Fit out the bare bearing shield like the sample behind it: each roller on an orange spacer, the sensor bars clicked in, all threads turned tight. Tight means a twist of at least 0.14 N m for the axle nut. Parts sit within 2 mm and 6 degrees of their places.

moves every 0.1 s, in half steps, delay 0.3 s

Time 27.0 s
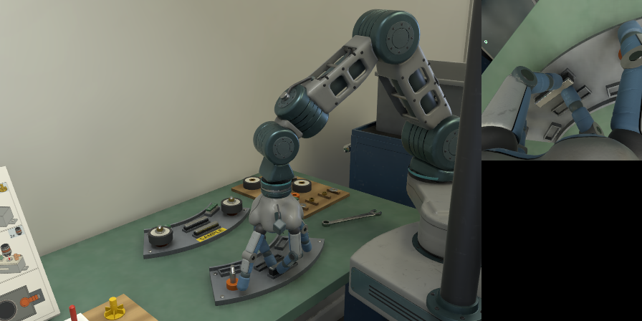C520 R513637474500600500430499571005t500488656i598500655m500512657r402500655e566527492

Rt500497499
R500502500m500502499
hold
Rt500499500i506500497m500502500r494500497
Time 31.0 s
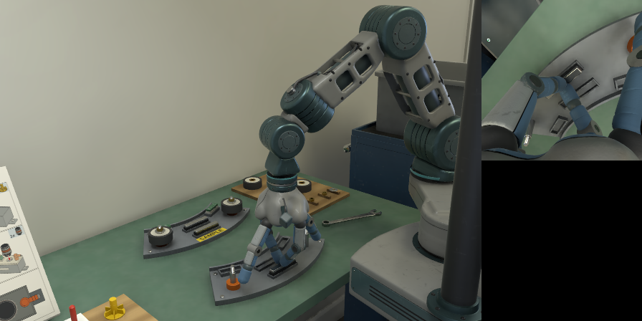C520 R516635477500600500430500571000t500495657i612500647m500509657r388500647e570525494

R497428564513498539500t500485499r496500497
R494444590517498539500r497500498
R492456607517498523500
R487468616516498509500
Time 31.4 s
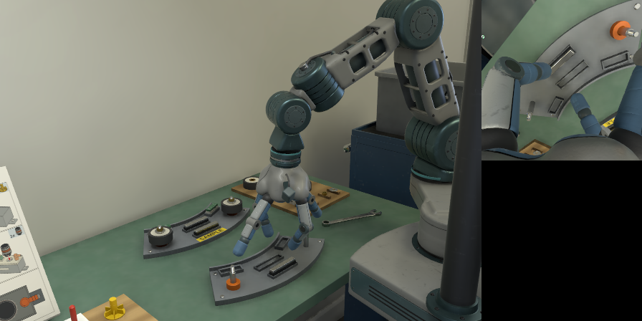C520 R515620483487599503430489570056t500464658i623500639m500539658r378500640e587519498

R485476619513498500500
R486482622513498498500
R484486621511498497500
R484492621511500497500
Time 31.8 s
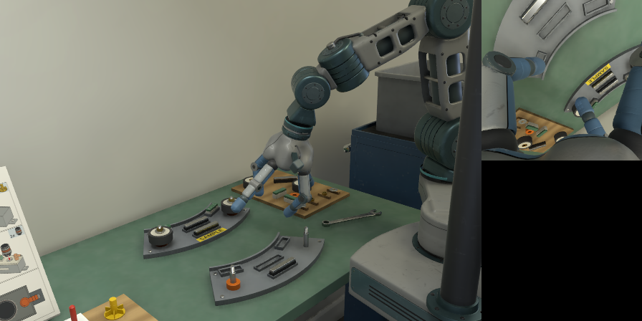C520 R513611506472595514432470567066t500458657i624500638m500542658r376500638e595517502

R486496622510500499500
R486500622510498499500
R485502624508498498500
R484508621509498496500e461526538
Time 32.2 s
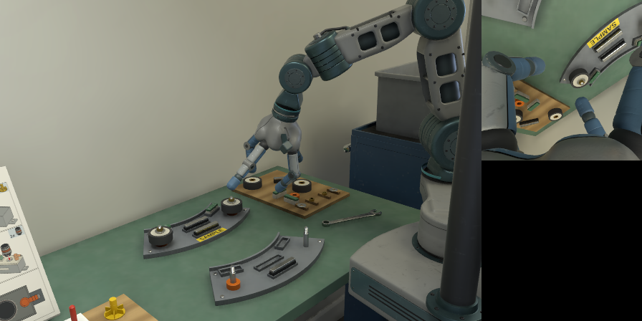C520 R510608532474595520430468563066t500458657i624500638m500542658r376500638e590518506

R484512621508498498500
R487518620508498498500
R485522619508498498500
R483530614497498489500
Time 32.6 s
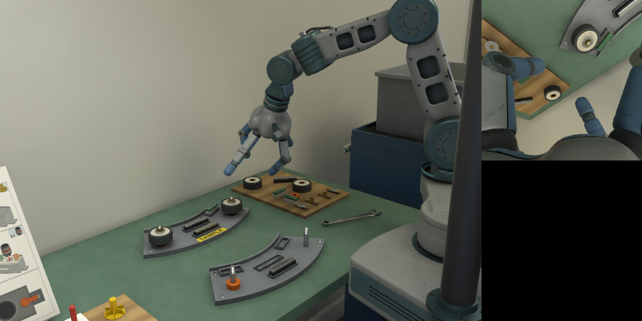C520 R507609558477594525428466560066t500458657i624500638m500542658r376500638e582523515

R484534605479498480500
R483542589469498474500
R488546568467498473500
R495544547473500478500
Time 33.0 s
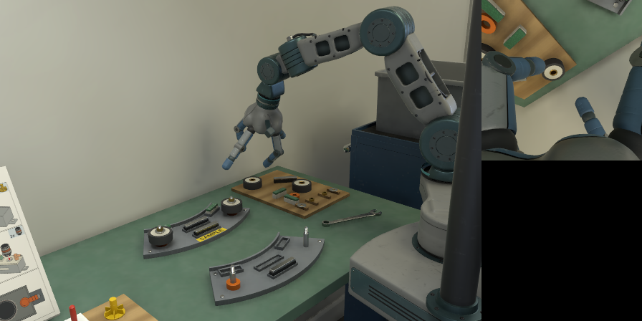C520 R504614583482596523425472559066t500458657i624500638m500542658r376500638e569532530

R497538526486500488500
R500526512496500495500
hold
hold
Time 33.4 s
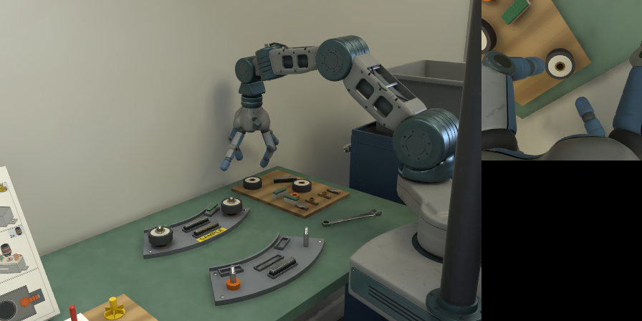C520 R503624595499600501421499561066t500458657i624500638m500543658r376500638e553548544

hold
hold
R500514491
R500532484
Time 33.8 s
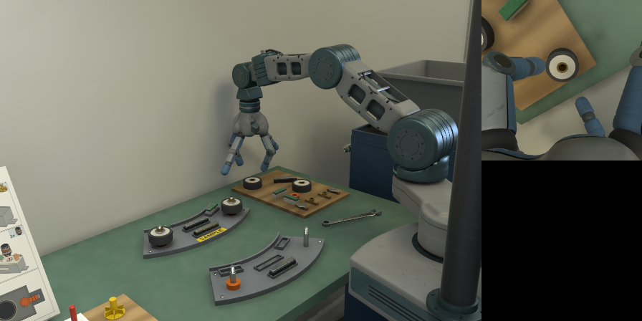C520 R503626596500600500421500561066t500458657i624500638m500543658r376500638e553549545

R500544487
R500546491
R500538496
R499526497
